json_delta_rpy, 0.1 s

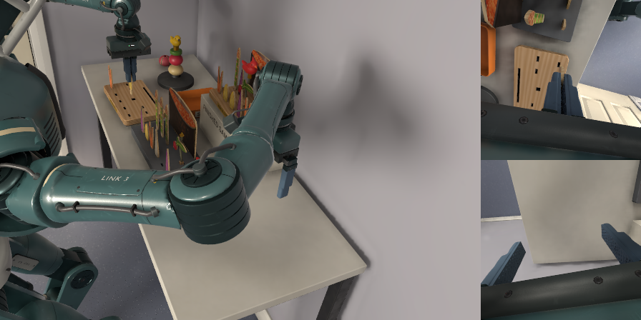R 468 -293 240, 0 0 -100, 0 100 0, 110. L 431 297 177, -1 -1 -100, -100 9 0, 3. Base. Camera 15 -776 783, 49 61 -62, 82 -56 10

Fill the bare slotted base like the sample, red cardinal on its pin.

{"left": {"position": {"x": 1.6, "y": 23.1, "z": -5.5}, "grip": 0.00}}
